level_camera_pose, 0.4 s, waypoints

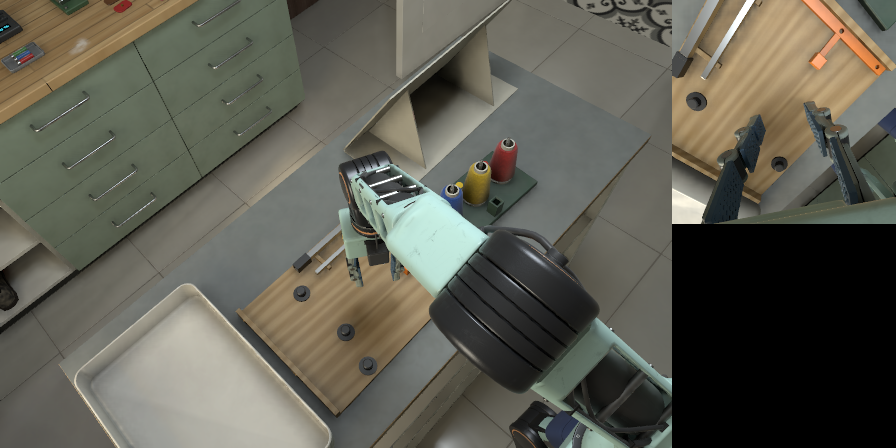R -7 852 430, 1 100 1, 99 -1 15, 53. Base. Camera 968, -8 84 53, 100 9 0
R498713358501600501599499515053 B500500500

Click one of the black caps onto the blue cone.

R482726340500600501599500515053
